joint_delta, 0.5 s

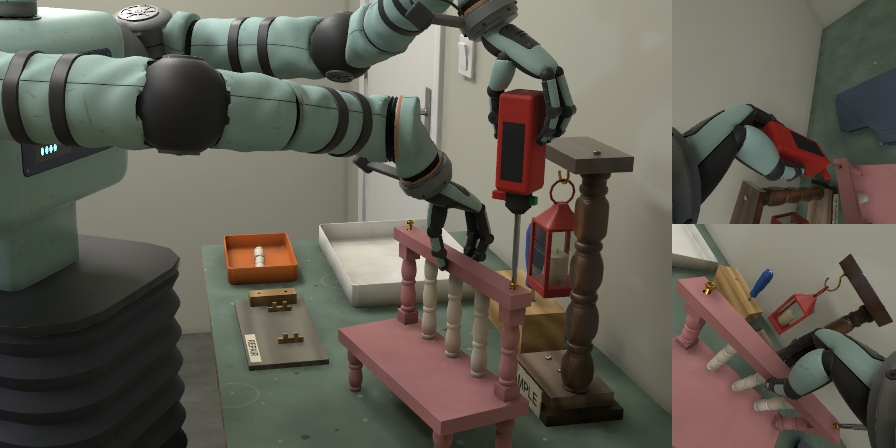R joints 94 15 -87 65 89 -52 46, 538 135 1042, 3 -1 -100, 70 71 1, 22, tips 13 21 104, 18 56 105, 4 56 105. L joints 89 25 -42 62 84 -105 64, 625 43 1228, 1 5 -100, -97 23 1, 36, tips 11 -11 105, 17 -59 105, 4 -60 104. Torso joints 342. Base. Camera 753 -907 1415, -32 90 -30, 94 34 0

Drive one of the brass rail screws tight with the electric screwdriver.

R497497499495501501495485t503529489i499483494m501489495 L492499497500494508497485t503472494i499514496m500508498 B500500500
